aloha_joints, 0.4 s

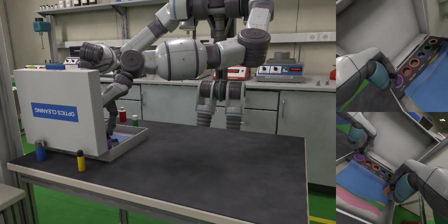R joints 31 50 -22 104 37 -67 27, 688 -387 124, 2 0 -100, 100 -1 2, 22, tips 21 35 153, 30 79 154, 6 77 154. L joints 74 7 -79 68 35 -57 47, 810 -184 90, 3 -1 -100, -93 35 -3, 20, tips 21 -35 153, 30 -75 154, 5 -77 154. Torso joints 552. Base. Camera 1510 387 377, -88 -41 -25, -42 91 -3
[1.283, 0.129, -1.371, 1.189, 0.609, -1.001, 0.818, 0.17, 0.021, -0.035, 0.153, 0.030, -0.075, 0.154, 0.005, -0.077, 0.154, 0.540, 0.866, -0.380, 1.815, 0.649, -1.170, 0.477, 0.19, 0.021, 0.035, 0.153, 0.030, 0.079, 0.154, 0.006, 0.077, 0.154, 0.552, 0.000, 0.000, 0.000]

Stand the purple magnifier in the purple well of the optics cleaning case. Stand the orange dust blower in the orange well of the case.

[1.271, 0.123, -1.373, 1.171, 0.599, -0.985, 0.817, 0.04, 0.022, -0.045, 0.151, 0.030, -0.068, 0.152, 0.006, -0.073, 0.153, 0.540, 0.866, -0.380, 1.815, 0.650, -1.170, 0.477, 0.06, 0.022, 0.046, 0.151, 0.029, 0.070, 0.152, 0.006, 0.075, 0.153, 0.552, 0.000, 0.000, 0.000]
